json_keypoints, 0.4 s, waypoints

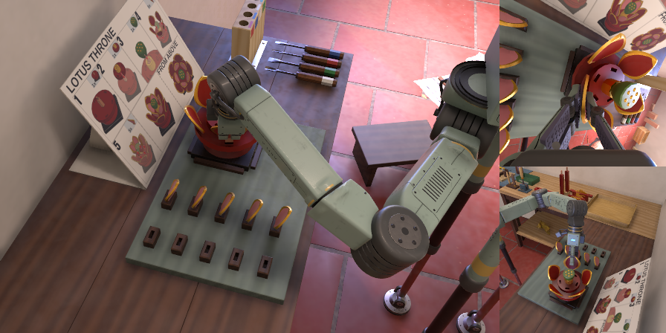R 689 78 159, 13 -40 -91, 27 -87 42, 7. Base. Camera 486 835 971, 13 -63 -76, -97 -26 5
{"arm": {"points": [673.9, 126.2, 267.9, 685.7, 90.0, 153.3, 693.1, 66.6, 164.7]}, "base": [0.0, 0.0, 0.000]}

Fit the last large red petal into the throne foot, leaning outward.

{"arm": {"points": [674.0, 126.2, 255.9, 686.6, 87.0, 142.8, 692.2, 69.5, 151.3]}, "base": [0.3, -0.1, 0.000]}
